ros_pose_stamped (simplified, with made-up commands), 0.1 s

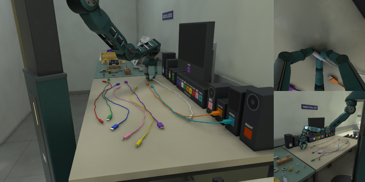R 597 168 867, 0 0 -100, -29 -96 0, 19, tips 0 -28 153, 11 6 154, -11 7 154. Base. Camera -306 -850 1210, 58 75 -30, 79 -62 -3
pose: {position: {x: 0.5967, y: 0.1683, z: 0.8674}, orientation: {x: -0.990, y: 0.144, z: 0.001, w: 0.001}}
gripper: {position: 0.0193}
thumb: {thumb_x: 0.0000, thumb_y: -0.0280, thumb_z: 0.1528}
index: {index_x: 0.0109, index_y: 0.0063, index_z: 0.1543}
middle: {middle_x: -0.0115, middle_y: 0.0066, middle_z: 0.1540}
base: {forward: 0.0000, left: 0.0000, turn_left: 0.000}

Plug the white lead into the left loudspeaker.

pose: {position: {x: 0.5968, y: 0.1678, z: 0.8669}, orientation: {x: -0.989, y: 0.144, z: -0.001, w: 0.026}}
gripper: {position: 0.0038}
thumb: {thumb_x: 0.0000, thumb_y: -0.0277, thumb_z: 0.1521}
index: {index_x: 0.0023, index_y: 0.0013, index_z: 0.1500}
middle: {middle_x: -0.0026, middle_y: 0.0017, middle_z: 0.1498}
